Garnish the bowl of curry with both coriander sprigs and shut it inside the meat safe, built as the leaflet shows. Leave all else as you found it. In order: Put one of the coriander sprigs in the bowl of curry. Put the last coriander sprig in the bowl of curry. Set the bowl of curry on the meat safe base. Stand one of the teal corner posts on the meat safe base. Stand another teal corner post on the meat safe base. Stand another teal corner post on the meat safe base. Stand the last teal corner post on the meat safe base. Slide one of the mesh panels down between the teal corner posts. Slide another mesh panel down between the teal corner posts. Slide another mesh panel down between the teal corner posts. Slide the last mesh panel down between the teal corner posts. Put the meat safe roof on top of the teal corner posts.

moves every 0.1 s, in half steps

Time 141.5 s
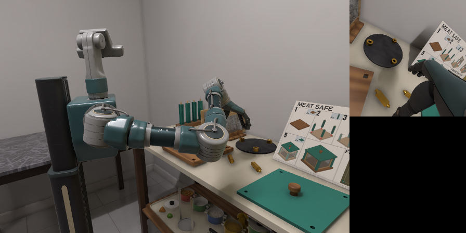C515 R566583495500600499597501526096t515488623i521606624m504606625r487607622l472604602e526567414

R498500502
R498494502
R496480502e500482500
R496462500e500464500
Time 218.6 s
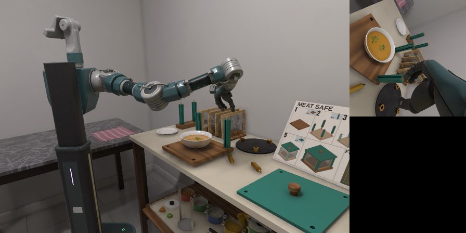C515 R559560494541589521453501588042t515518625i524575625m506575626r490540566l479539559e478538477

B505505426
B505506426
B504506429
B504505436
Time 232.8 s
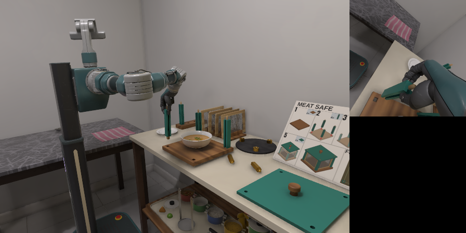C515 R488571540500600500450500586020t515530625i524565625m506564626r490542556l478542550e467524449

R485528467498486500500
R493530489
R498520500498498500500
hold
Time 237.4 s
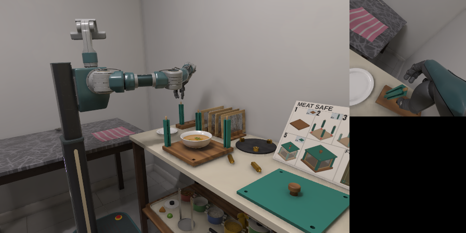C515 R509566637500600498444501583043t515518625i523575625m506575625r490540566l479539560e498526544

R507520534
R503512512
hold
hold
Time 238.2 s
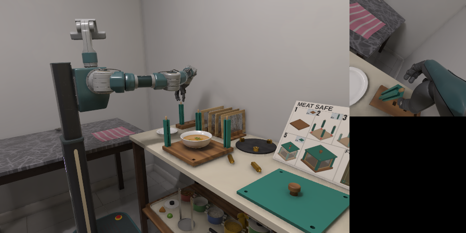C515 R510573641500600499445501583043t515518625i523575625m506575625r490540566l479539560e496530548

R498558500
R498554500
R498540500
R496520500
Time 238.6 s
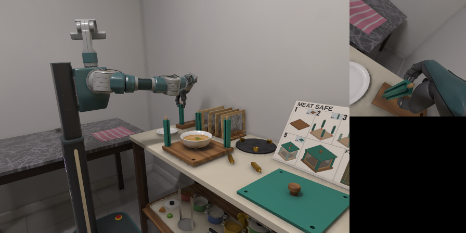C515 R511583641500600499445501583043t515518625i523575625m506575625r490540566l479539560e495535549

hold
hold
hold
Rt500506499i500496500m500495500
hold
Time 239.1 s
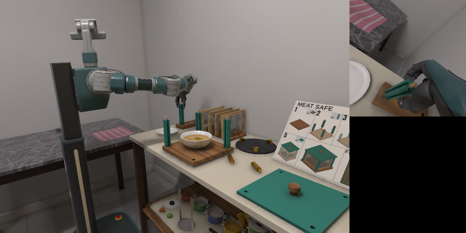C515 R511584641500600499445501583038t515520624i523574625m506573625r490540566l479539560e495536548

Rt500506500i500496500m500495500
Rt500504500i500496500m500495500
Rt500503500i500496500m500495500
Rt500504500i500496500m500495500
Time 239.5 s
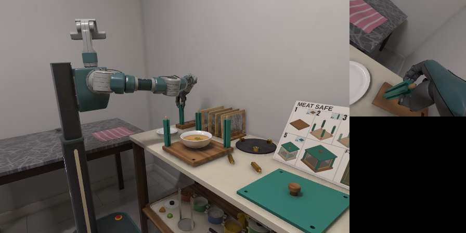C515 R511584641500600499445501583027t515525624i523568625m506567625r490540566l479539560e495536548

Rt500504500i500496500m500495500
Rt500504500i500496500m500495500
Rt500499500i500496500m501500500
Ri500496500
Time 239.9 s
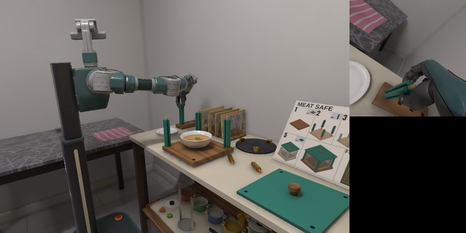C515 R511584641500600499445501583024t515526625i524565625m506565626r490540566l479539560e495536548

Rt500506499i500499500m500497499
Rt501514497i500497499m499493498r500500498l500500498
Rt502519495i499495498m499491497r500500497l501500497
Ri499493497m500491496
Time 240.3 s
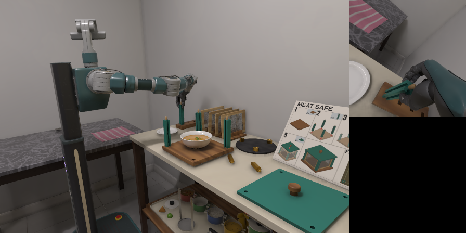C515 R511584641500600499445501583020t516529624i524565625m506564626r490540564l479539558e495536548

R496490500t501517495i499492497m500490496r500500497l501501497
R496474500r500500497
R498458496500504500500i499492498l500500498
R497450490500506500500t501517495r500500497l500500498e509470487
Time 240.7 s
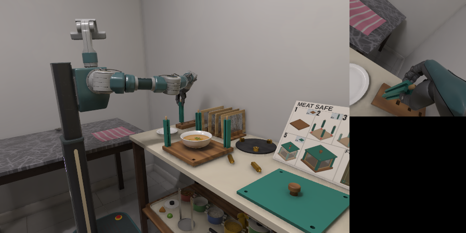C515 R511579641500600499446501584020t516529624i524564625m507563625r490540561l479540555e495534548

R498454476500514500500
R500466458500524500500r500501497l500501498
R501474442500534500500
R500476436500538500500r500501498l500501498
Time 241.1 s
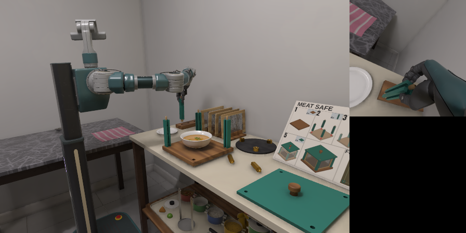C515 R511572631500600499463501593020t516529624i524564625m507563625r490541558l479541553e500529535

R498476436500538500500
R500478436500538500500
R500478436500538500500r499501499l500501499
R500478436500538500500
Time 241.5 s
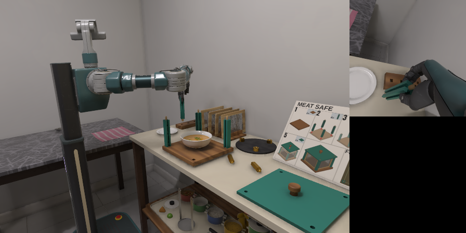C515 R512567617500600499490501600020t516529624i524564625m507563625r490541557l478542551e502526516

R500480436498538500500
R500482436498540500500r500502499e492478428
R500482436500540500500e488476429
R500482436500538500500
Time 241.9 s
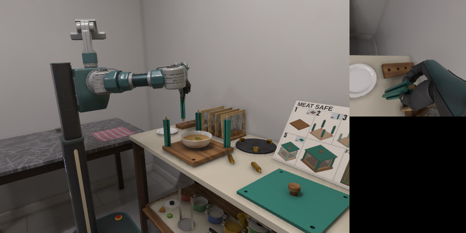C515 R512564603500600499519501598020t516529624i524564625m507563625r490543556l478542551e500521501

R500482436500538500500
R500482436500540500500
R500484436498540500500
R500484436498538500500
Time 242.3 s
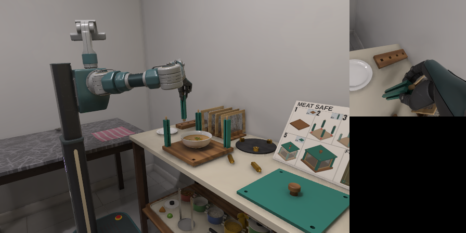C515 R513560590500600499546501589020t516529624i524564625m507563625r490543556l478542551e496520488

R502484436500538500500
R502486436500538500500
R500486436498538500500
R500486436498538500500
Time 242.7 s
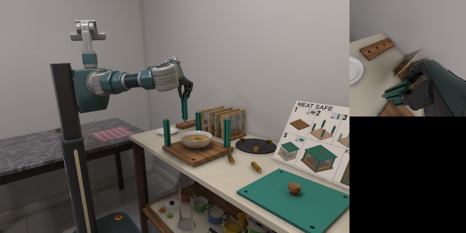C515 R514557576500600499569501572020t516529624i524564625m507563625r490543556l478542551e491519477

R500488436500540500500
R500488436500540500500e474494458
R500488436498538500500
R500488436498538500500
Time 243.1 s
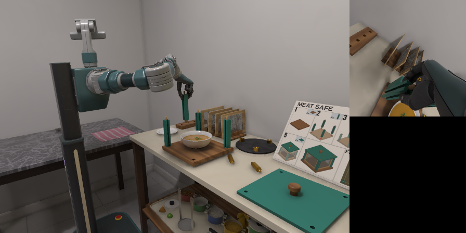C515 R515555562500600499587501550020t516529624i524564625m507563625r490543556l478542551e486518469

R500492436498538500500
R500492436500538500500
R502496436500540500500
R502498436498540500500
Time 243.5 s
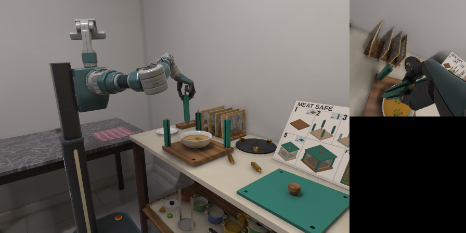C515 R516554548500600499597500523020t516529624i524564625m507563625r490543556l478542551e481520462

R500500436498538500500
R500502436498538498500
R500504434500538498500
R500504436500538500500
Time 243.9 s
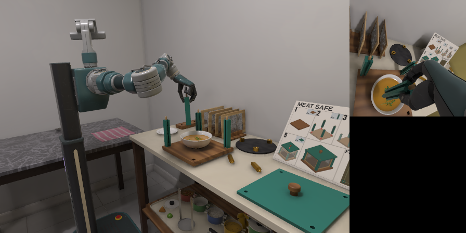C515 R516555534500600499600500495020t516529624i524564625m507563625r490543556l478542551e475521456

R500504436500538500500
R502504436498540500500
R502506436498540500500
R500506436500538500500
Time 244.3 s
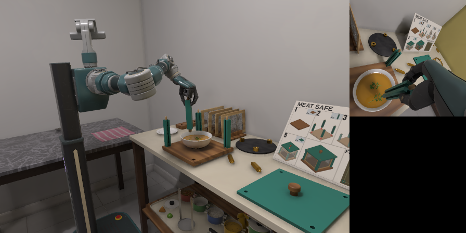C515 R517556520500600499594500467020t516529624i524564625m507563625r490543556l478542551e470523451

R500506436500538500500
R500506436498540500500
R500508436498540500500
R502512436500538500500
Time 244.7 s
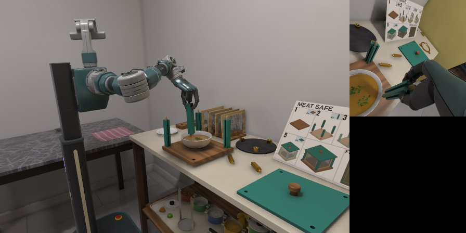C515 R518558506499600499581500442020t516529624i524564625m507563625r490543556l478542551e465524447

R502524436500538500500
R500542436500538498500
R501556438498538498500
R499566444498534500500
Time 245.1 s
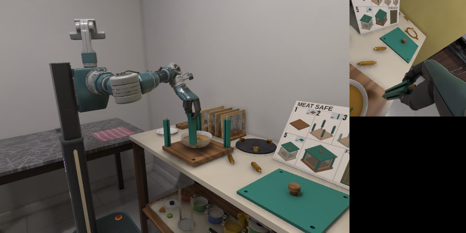C515 R518568493500600499562499422020t516529624i524564625m507563625r490543556l478542551e459524444

R501560462500524500500
R498548482t500517495
R498530496
R496512502
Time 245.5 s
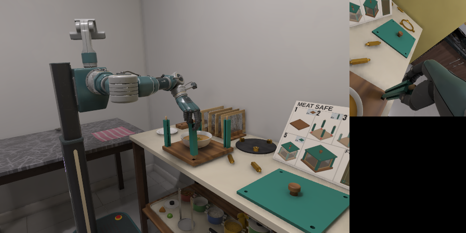C515 R519577489500600499556499417020t515529624i524564625m507563625r490543556l478542551e457524442

R498502502
Re496508496
hold
hold
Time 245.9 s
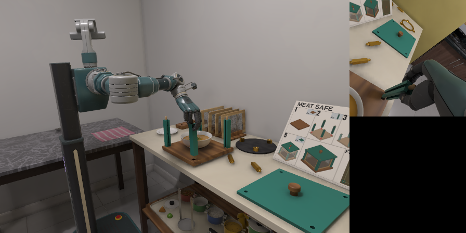C515 R519577489500600499556499417020t515529624i524564625m507563625r490543556l478542551e457525442

hold
hold
hold
R498498502
hold
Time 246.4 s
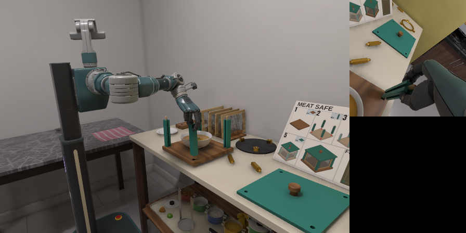C515 R519577489500600499556499417020t515529624i524564625m507563625r490543556l478542551e457525442

hold
R498498502
hold
hold
R500500502502498502500
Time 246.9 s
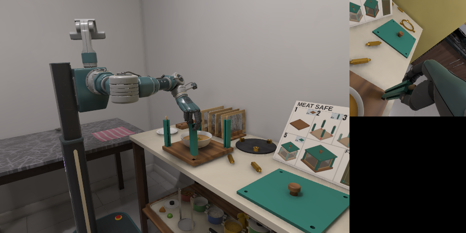C515 R519577489500600499556499417020t515529624i524564625m507563625r490543556l478542551e457525443

R500504502504496504500
R500508500
R498512500502498502500
R498514502
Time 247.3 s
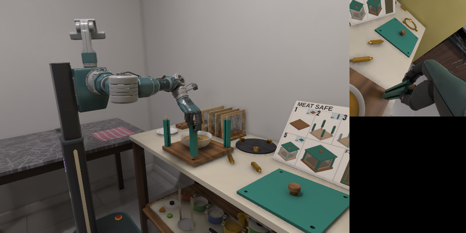C515 R519579489498600501558502418020t515529624i524564625m507563625r490543556l478542551e457525442

R498518502
R498520502
R496520500
R496512500
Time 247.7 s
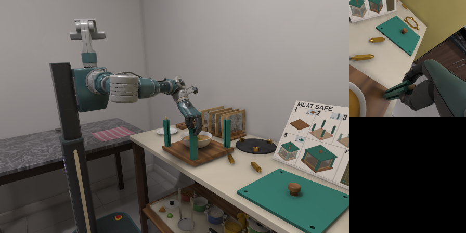C515 R519583489497600501558503419020t515529624i524564625m507563625r490543556l478542551e457524443

hold
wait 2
Rt501509498i499496499m500495498
R498498502t501500500i500500501m500499500
R498496502t500499500i500501500m500501500
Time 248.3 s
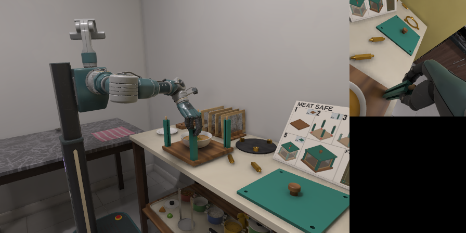C515 R519583489497600501558503419021t515528624i524564625m507564625r490543556l478542551e457524442

R498494502t500499500i500502500m500502500
R498482502t499499500i500502500m500502500
R498462502t500498500i500503500m500503500
R498438502t500492500i500508500m500509500r500498504l501498502e496506498
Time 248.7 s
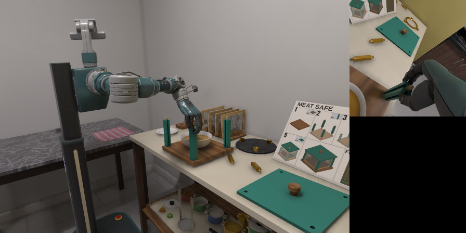C515 R519580489497600501558503419026t515526625i524567625m507566626r490543556l478542551e457524442

R503422510i500508500m500509500l500499503e506504503
R521428532502500498500r500498507l501498506e536498521
R541448559502500496500i500503500r500500504l500499504
R555470575503502494500r500500504
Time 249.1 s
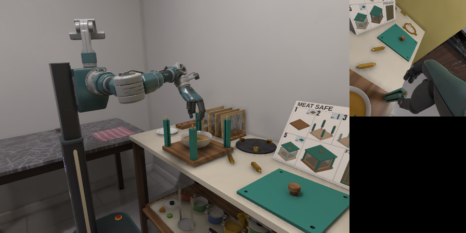C515 R524566495499600502558503419041t515519625i524575625m507575626r490541562l479540556e464524447

R560484585503502492500r500500502l500500502
R562492587503500492500r500500502e570488562
R560496585505500492500r500500502e564486567
R560498585505502492500l500500501e558488565
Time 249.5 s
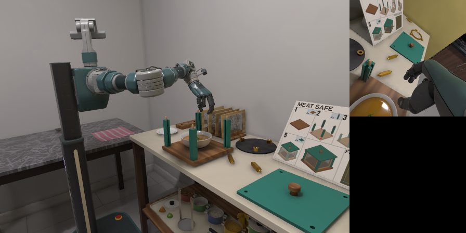C515 R538564513504600505558502418042t515518625i524575625m507575626r490541565l478540558e479522460

R560500585505502492500r500499501e556494571
R562502585505500492500r500499501e550496572
R560504585505500492500l501499501e547498576
R560508585505500490500e543498581
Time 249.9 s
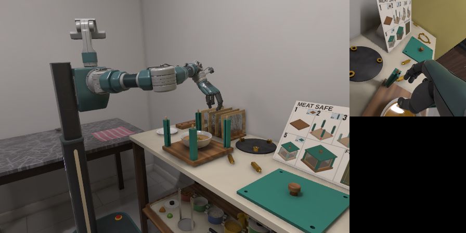C515 R551565531509599509557502418042t515518625i524575625m507575626r490540566l478540559e491520476

R560508585505500490500e540500585
R560510583505500492500e533502583
R560512583505502492500e530504590
R560516583505502492500
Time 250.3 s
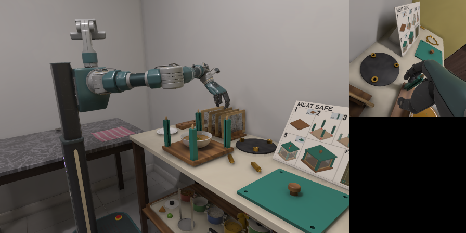C515 R565567549515598512556501417042t515518625i524575625m507575626r490540566l479539559e498520494

R560518585503500490500
R560522583503500490500
R557524581505500492500
R553526576505500492500
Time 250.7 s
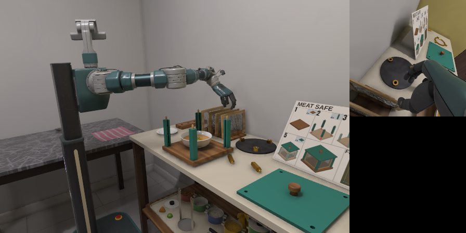C515 R579572567521597514556500417042t515518625i524575625m507575626r490540566l479539559e502524516

R546524566503500492500e495514605
R534518549503502494500
R521510532
R509504513502500496500
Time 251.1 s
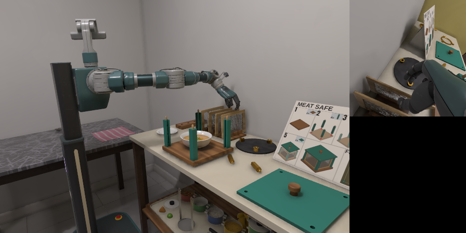C515 R587576579524596516555500417042t515518625i524575625m507575626r490540566l479539559e500526534

hold
hold
hold
hold
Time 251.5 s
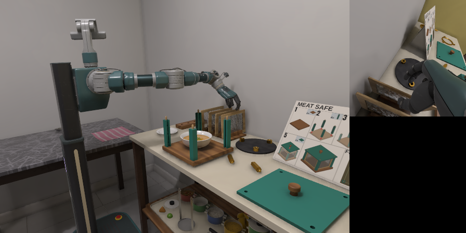C515 R588576579525595517556500417042t515518625i524575625m507575626r490540566l479539559e500526534

hold
hold
R494498499
hold
